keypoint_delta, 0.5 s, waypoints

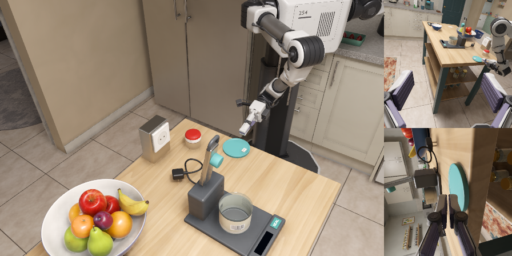R 172 827 984, -58 25 -77, 15 97 21, 2. L 910 516 1015, -83 14 -54, -56 -16 81, 96. Camera 868, -2 63 77, 100 4 0

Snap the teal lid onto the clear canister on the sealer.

R465487433507558517511547521 L498499499500501500501501500
